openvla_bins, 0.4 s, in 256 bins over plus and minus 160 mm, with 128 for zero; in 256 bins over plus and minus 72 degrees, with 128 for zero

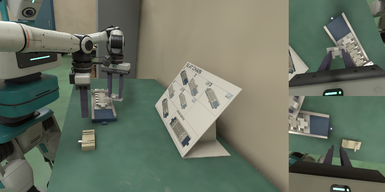R -232 64 677, -8 92 38, 28 39 -88, 24. L -148 -5 873, -9 92 38, -98 -14 11, 41. Base. Camera 418, 9 -92 -37

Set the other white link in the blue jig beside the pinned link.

132 156 67 128 128 128 49 97 145 90 132 93 114 63 128 128 128
